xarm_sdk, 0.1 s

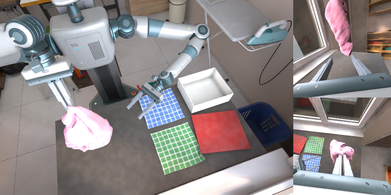R 575 -59 536, 34 0 -94, -1 -100 0, 5. L 502 157 224, 48 -86 -20, -87 -49 0, 78. Base. Camera 948 153 1048, -53 9 -85, 28 96 -7
right.set_servo_cartesian([575.4, -58.8, 535.8, -179.9, -19.9, -0.4])
right.set_gripper_position(33)
left.set_servo_cartesian([501.9, 156.6, 224.1, -179.7, -78.3, -61.2])
left.set_gripper_position(518)
base.move(0.0, 0.0, 0.0)

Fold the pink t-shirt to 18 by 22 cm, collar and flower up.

right.set_servo_cartesian([579.4, -60.5, 538.0, -176.3, -19.6, -10.8])
right.set_gripper_position(23)
left.set_servo_cartesian([500.4, 149.9, 216.1, -180.6, -78.1, -58.9])
left.set_gripper_position(491)
